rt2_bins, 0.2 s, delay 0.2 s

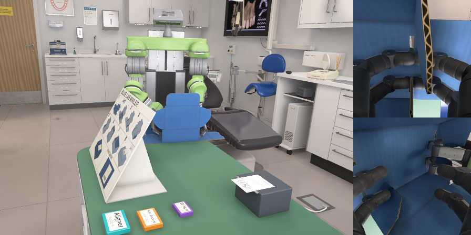R 597 -26 803, 2 71 -71, -17 70 69, 62, tips 18 -39 140, 18 39 140, -18 39 140, -18 -40 140. L 575 98 742, 2 0 -100, -14 99 -1, 0, tips 18 8 127, 18 -3 127, -18 -7 128, -18 7 128. Base. Camera 1882 -157 1216, -96 12 -27, 11 99 3

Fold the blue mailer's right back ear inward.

0 126 125 128 128 130 127 129 128 128 128 128 128 128 128 128 128 128 128 128 128 128 128 128 128 128 255 128 128 128 128 128 128 128 128 128 128 128 128 128 128 128
